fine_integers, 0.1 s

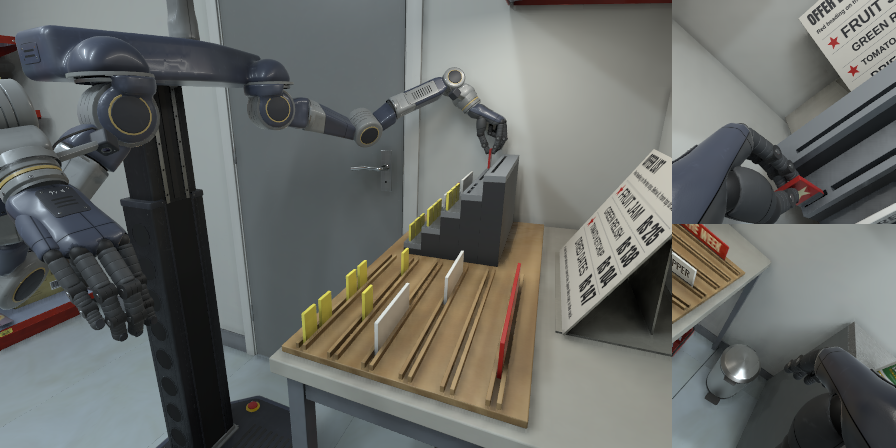R 320 -422 176, 0 0 -100, 100 0 0, 96, tips 15 -12 123, 21 106 124, 4 106 125, -13 107 122, -28 104 102. L 580 616 239, 8 0 -100, -100 -1 -8, 1, tips 15 -37 125, 24 -54 126, 7 -54 126, -10 -43 56, -22 -42 51. Base. Camera 729 -638 378, -46 84 -29, 88 47 -3
32022,-42162,17605,-22199,-22204,17,9600,1496,-1205,12306,2111,10566,12424,395,10633,12532,-1254,10669,12162,-2814,10436,10222,58004,61647,23876,-21937,21652,-906,135,1463,-3741,12456,2403,-5373,12598,700,-5379,12599,-990,-4334,5552,-2191,-4213,5096,0,0,0

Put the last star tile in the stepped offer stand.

32021,-42164,17603,-22200,-22206,17,9600,1492,-1200,12307,2112,10562,12425,393,10631,12533,-1256,10666,12164,-2815,10434,10224,58010,61518,23880,-21937,21653,-913,38,1651,-4936,12076,2214,-4747,12368,569,-4779,12349,-1002,-4362,5533,-2155,-4212,5096,1,-2,-3
